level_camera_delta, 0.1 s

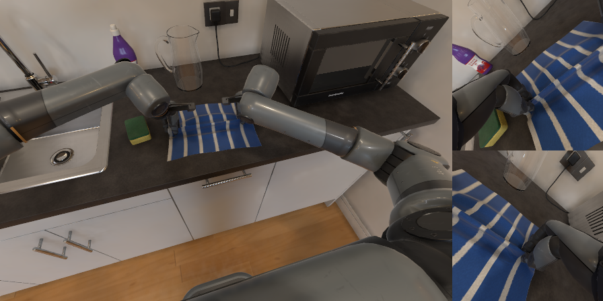R 55 492 513, 1 100 -6, -16 6 99, 0, tips 16 37 123, 24 50 125, 6 50 125, -13 47 121. L -169 491 463, 2 100 -7, 16 -7 -98, 0, tips 17 -39 124, 24 -51 125, 6 -49 125, -13 -48 121. Camera 514, 0 80 60, 100 0 0

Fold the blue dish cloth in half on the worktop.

R500472493491499498501t506539479i498475487m500488493r500500500 L501473493491499499500t507457475i498526486m500515492r500500500
